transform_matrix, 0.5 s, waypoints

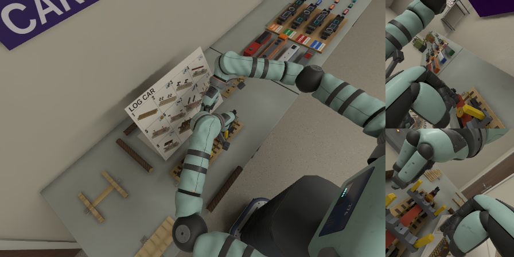R 585 -51 1022, -1 18 -98, -2 98 18, 0, tips 18 37 68, 15 39 104, 5 37 63. L 486 -55 1021, 0 -16 -99, -2 99 -16, 0, tips 18 -37 67, 15 -40 104, 5 -37 62. Base. Camera 301 310 1711, 36 -34 -87, -74 -67 -4
right matrix: -1.000 -0.021 -0.008 0.585 -0.022 0.984 0.176 -0.051 0.004 0.176 -0.984 1.022; gripper: 0.000; thumb: 0.018 0.037 0.068; index: 0.015 0.039 0.104; middle: 0.005 0.037 0.063
left matrix: -1.000 -0.021 0.005 0.486 -0.021 0.986 -0.165 -0.055 -0.001 -0.165 -0.986 1.021; gripper: 0.000; thumb: 0.018 -0.037 0.067; index: 0.015 -0.040 0.104; middle: 0.005 -0.037 0.062
base: 0.000 0.000 0.000

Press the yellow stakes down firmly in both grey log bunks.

right matrix: -1.000 -0.012 -0.008 0.587 -0.013 0.984 0.176 -0.051 0.006 0.176 -0.984 0.995; thumb: 0.018 0.037 0.067; index: 0.015 0.040 0.105; middle: 0.006 0.036 0.063
left matrix: -1.000 -0.014 0.007 0.488 -0.015 0.985 -0.171 -0.052 -0.005 -0.171 -0.985 1.001; thumb: 0.018 -0.037 0.068; index: 0.014 -0.040 0.105
